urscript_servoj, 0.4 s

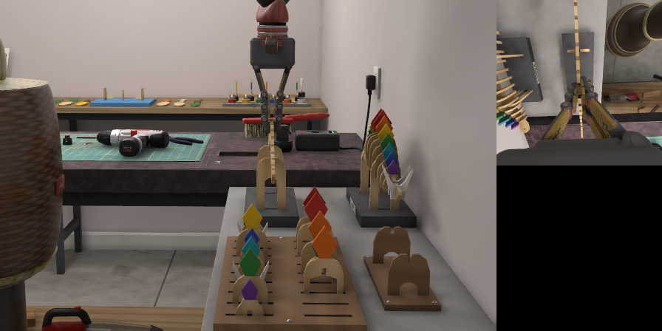R joints -21 28 29 84 0 39 -67, 601 226 173, 0 0 -100, -100 3 0, 5. Torso joints 414. Camera 527 -1311 382, 2 98 -19, 100 -2 0
servoj([-0.3748, 0.4866, 0.5142, 1.4635, 0.0015, 0.6731, -1.1643])
rq_move(245)
set_torso([0.414])

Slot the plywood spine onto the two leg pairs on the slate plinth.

servoj([-0.3773, 0.4876, 0.5208, 1.4669, -0.0048, 0.6554, -1.1568])
rq_move(255)
